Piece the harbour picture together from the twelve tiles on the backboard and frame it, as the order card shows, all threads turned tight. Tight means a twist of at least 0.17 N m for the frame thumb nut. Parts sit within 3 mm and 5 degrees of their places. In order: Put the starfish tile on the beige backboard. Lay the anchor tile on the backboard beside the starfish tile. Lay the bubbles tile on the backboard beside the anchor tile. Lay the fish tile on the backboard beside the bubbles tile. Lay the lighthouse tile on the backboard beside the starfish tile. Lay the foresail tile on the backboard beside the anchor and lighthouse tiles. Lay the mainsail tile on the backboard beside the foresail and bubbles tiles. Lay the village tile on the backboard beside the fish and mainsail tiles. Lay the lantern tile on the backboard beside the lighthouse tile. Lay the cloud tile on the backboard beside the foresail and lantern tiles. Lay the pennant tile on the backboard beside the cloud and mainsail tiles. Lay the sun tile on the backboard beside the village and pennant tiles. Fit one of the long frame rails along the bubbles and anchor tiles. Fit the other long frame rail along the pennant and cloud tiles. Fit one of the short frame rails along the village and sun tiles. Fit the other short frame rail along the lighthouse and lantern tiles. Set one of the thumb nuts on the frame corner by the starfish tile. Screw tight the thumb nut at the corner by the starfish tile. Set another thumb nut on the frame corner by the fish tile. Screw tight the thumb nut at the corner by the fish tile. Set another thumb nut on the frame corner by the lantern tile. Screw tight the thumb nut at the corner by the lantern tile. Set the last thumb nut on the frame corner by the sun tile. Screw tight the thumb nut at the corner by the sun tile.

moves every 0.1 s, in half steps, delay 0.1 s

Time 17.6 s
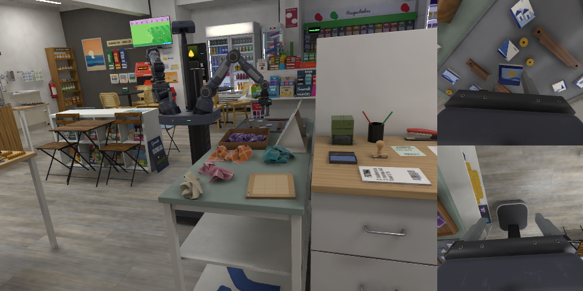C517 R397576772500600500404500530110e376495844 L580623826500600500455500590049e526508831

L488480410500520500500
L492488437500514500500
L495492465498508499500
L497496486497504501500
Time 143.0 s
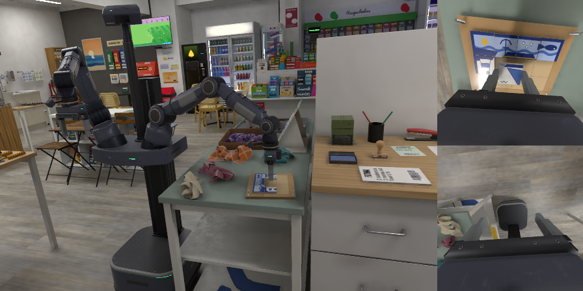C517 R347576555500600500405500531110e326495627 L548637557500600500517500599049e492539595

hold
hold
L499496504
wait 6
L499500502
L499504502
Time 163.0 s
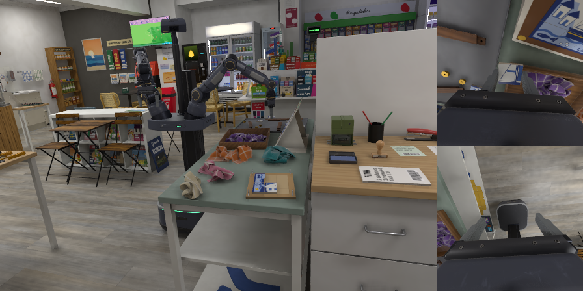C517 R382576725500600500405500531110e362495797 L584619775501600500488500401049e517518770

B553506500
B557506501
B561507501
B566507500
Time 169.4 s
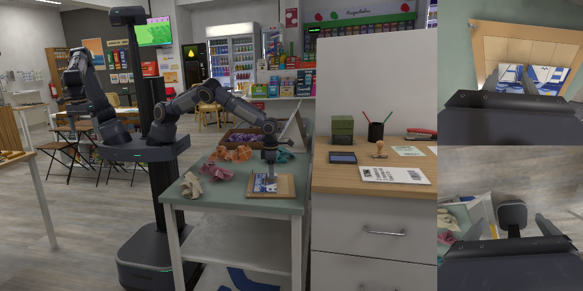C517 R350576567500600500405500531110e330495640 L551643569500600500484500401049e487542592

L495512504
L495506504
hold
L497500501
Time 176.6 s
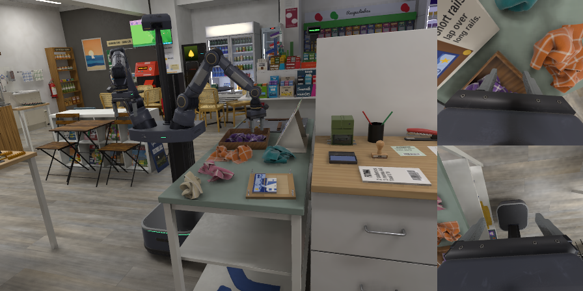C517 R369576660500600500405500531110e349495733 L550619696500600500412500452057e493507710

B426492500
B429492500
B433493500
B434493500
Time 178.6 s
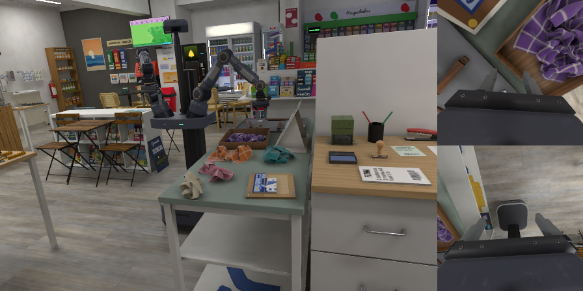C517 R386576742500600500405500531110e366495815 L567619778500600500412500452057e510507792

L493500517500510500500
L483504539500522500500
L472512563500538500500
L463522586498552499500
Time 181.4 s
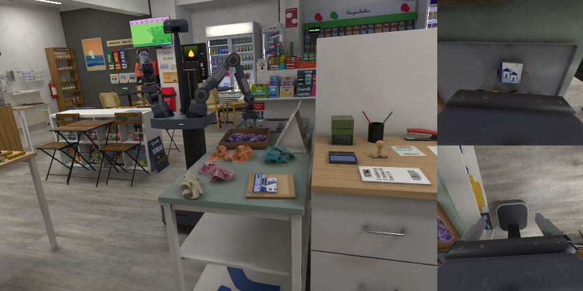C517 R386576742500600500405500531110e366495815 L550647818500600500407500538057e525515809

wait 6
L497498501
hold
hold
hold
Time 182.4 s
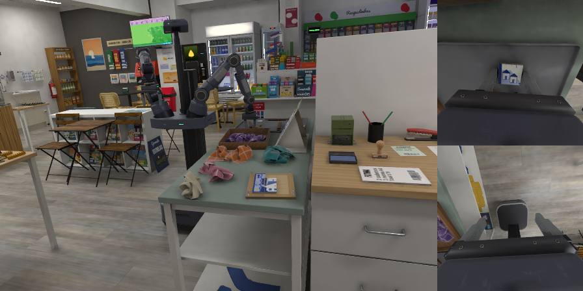C517 R386576742500600500405500531110e366495815 L549648818500600500407500538057e525515809

L499500502500500500486
hold
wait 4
L499496502
L499490502
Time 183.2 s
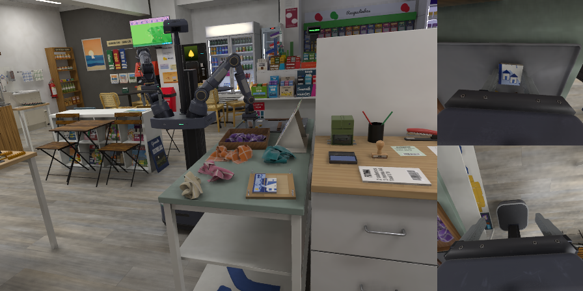C517 R386576742500600500405500531110e366495815 L549648818500600500407500538049e525516809

L499478502
L499464502
L501454498500498500500
L503450492500494500500
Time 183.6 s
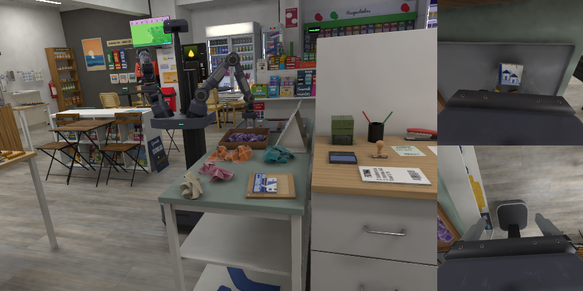C517 R386576742500600500405500531110e366495815 L549644818500600500407500538049e522513809

L510452478500482500500
L521452454500468500500
L531450432500454500500
L539446413500440500500
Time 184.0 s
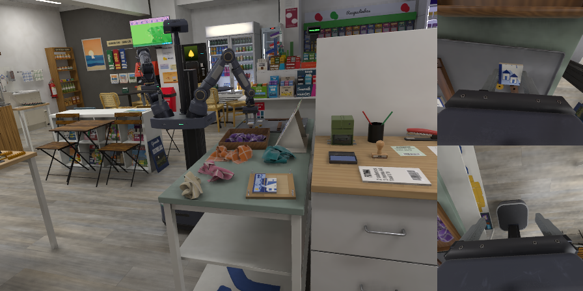C517 R386576742500600500405500531110e366495815 L553633811500600500402500521049e513506803

L545448405500432500500
L547450402500430500500
L540460411500436500500
L533470426498448499500
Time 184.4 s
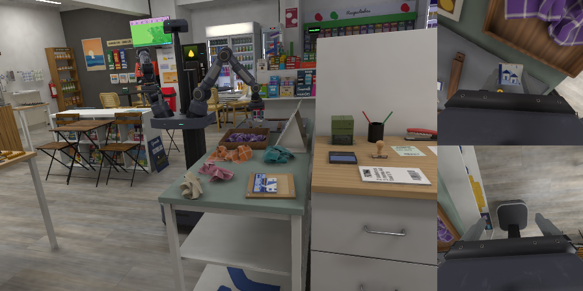C517 R386576742500600500405500531110e366495815 L561623793500600500402500479049e510505797

L525480449498462499500
L513490473499478502500
L505494489499490502500
hold
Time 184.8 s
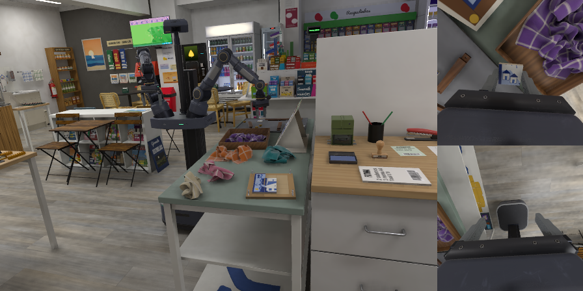C517 R386576742500600500405500531110e366495815 L567619781500600500412500452049e510507792

hold
hold
B502500500
B506501500
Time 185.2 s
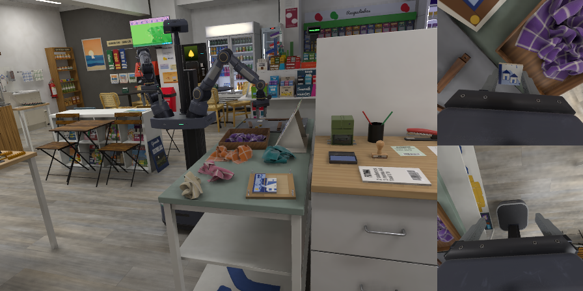C517 R386576742500600500405500531110e366495815 L567619781499600500413499451049e510507792

B513502500
B520502500
B528503500
B534504500
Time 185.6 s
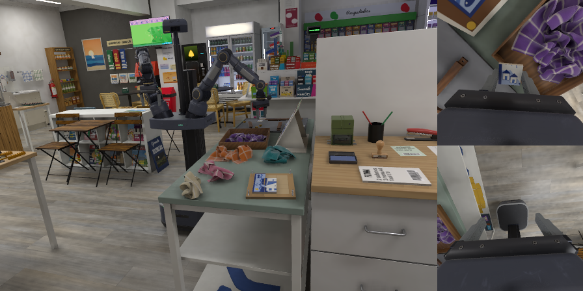C517 R385576736500600500405500531110e365495810 L566619775499600500413499451049e509507787

B540505500
B545505500
B552506500
B556507500
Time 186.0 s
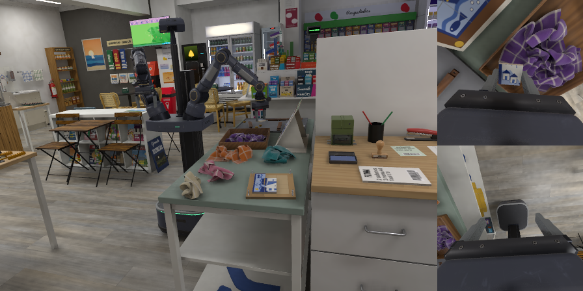C517 R381576716500600500405500531110e360495788 L562619754499600500413499451049e505507765

B560507500
B563507500
B568508501
B572509501
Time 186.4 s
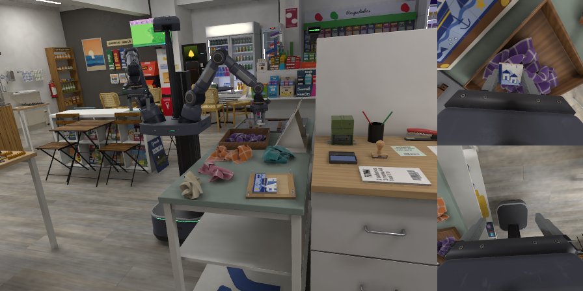C517 R375576690500600500405500531110e355495762 L557619728499600500413499451049e500507739

B573509500
B575509500
B575508500
B575508500
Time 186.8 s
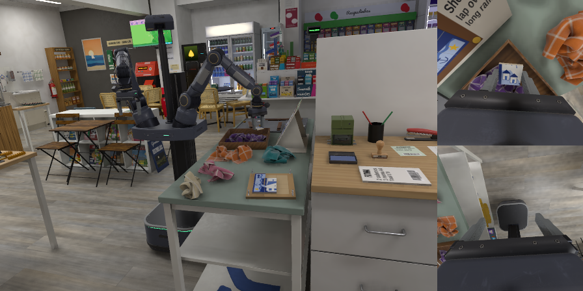C517 R369576658500600500405500531110e349495731 L551619697499600500413499451049e493507708

B573508500
B571509500
B571509500
B567508500
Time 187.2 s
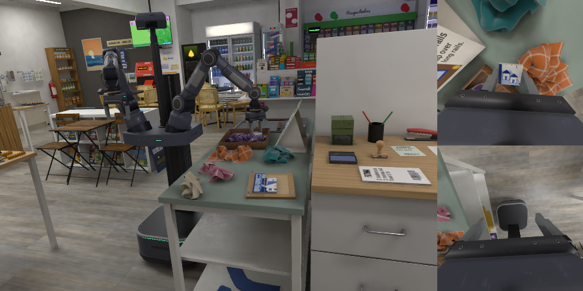C517 R363576628500600500405500531110e343495701 L545619667499600500413499451049e488507678

B565507500
B559507500
B554506500
B550506500
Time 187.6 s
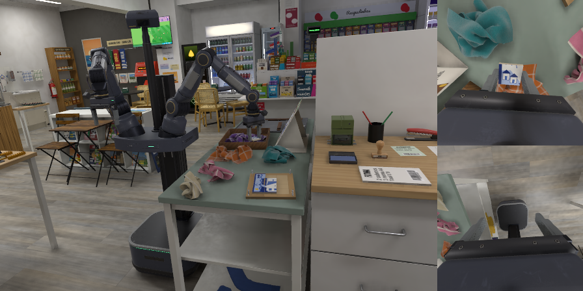C517 R359576605500600500405500531110e339495681 L540619644500600500413500451049e483507658

B545505500
B538505500
B533504500
B526503500
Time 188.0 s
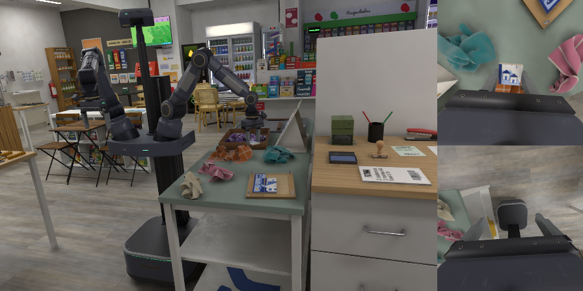C517 R355576588500600500405500531110e335495662 L536619627499600500413499451049e480507640

B518502500
B511501500
hold
hold
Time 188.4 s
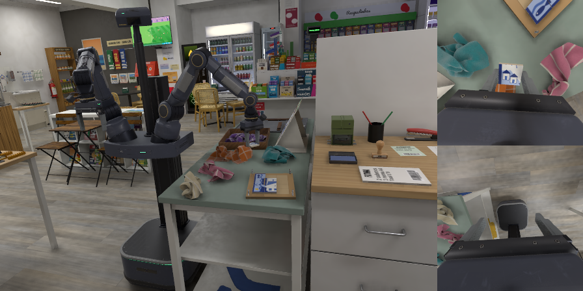C517 R354576581500600500405500531110e333495653 L535619620499600500413499451049e478507631

hold
hold
hold
hold
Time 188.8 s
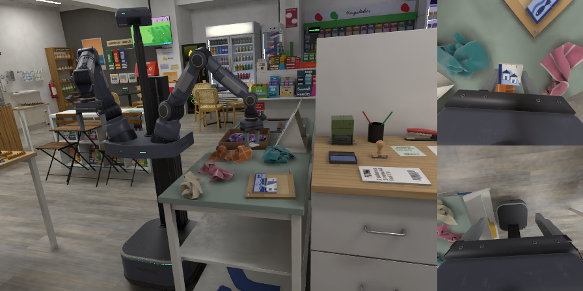C517 R354576581500600500405500531110e333495653 L535619620499600500413499451049e478507631

hold
L501498498500496500500
L505500489500490500500
L515504467500478500500
L525510445500462500500
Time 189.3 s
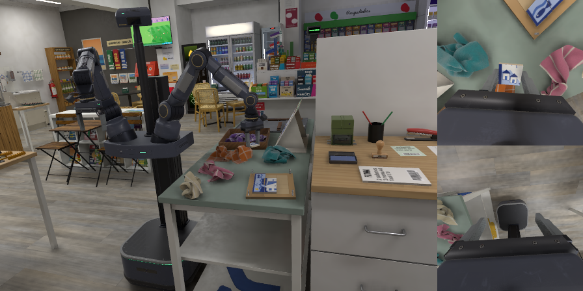C517 R354576581500600500405500531110e333495653 L536619618499600500414499448049e478508630

L535522423500446500500
L542534410500438500500
L545546400500432500500
L544554402499432497500
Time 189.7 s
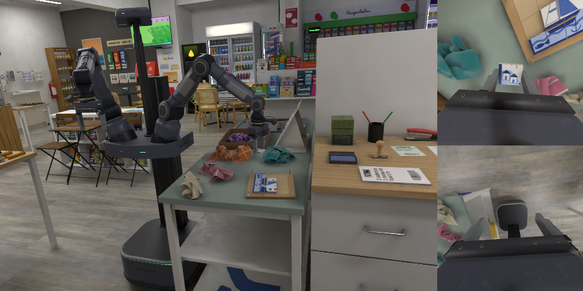C517 R354576581500600500405500531110e333495653 L544625600499600500443500418049e485522616

L538554419499442497500
L531550432498452499500
L520532460498470499500
L511516481498484499500
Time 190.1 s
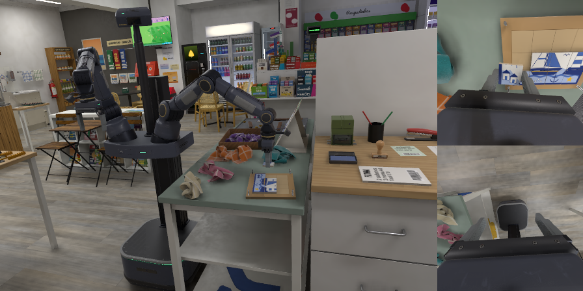C517 R354576581500600500405500531110e333495653 L551635585499600500476500403049e488535608

L503502495498494499500
hold
hold
hold
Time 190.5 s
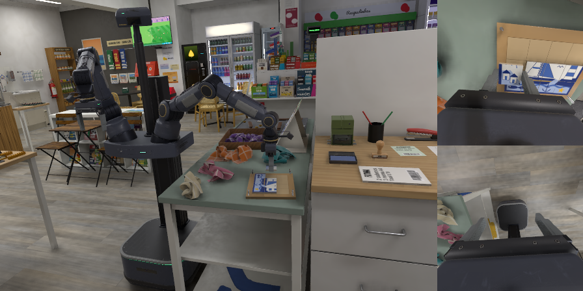C517 R354576581500600500405500531110e333495653 L552637582500600500483500401049e489539606

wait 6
L501500503
L501504503
L501512503
L499518502
L498524503
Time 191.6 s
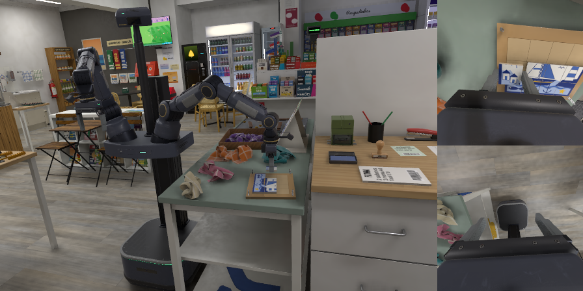C517 R354576581500600500405500531110e333495653 L553639582500600500483500401049e489540606

L498526503
L498522503
L496514502
L496506502
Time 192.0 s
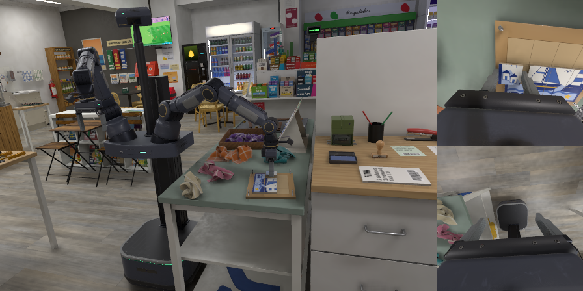C517 R354576581500600500405500531110e333495653 L552645582499600500483500401049e491543605

hold
L498500503
hold
hold
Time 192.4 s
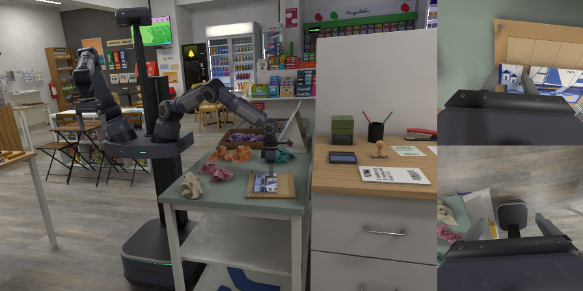C517 R354576581500600500405500531110e333495653 L552646582500600500483500401049e491544605

hold
L498498503500500500510
L498498503500500500508
hold
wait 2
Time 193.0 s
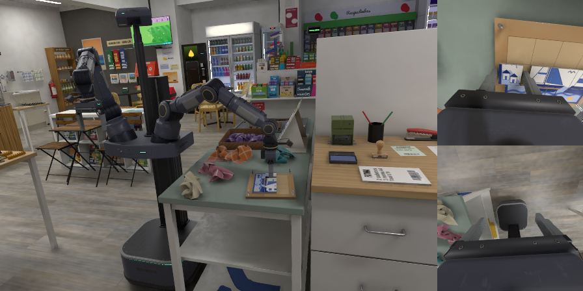C517 R354576581500600500405500531110e333495653 L552646582499600500483500401058e491544605

hold
hold
L499496502496500499500
L499494502490500500500
L499490502482500502500
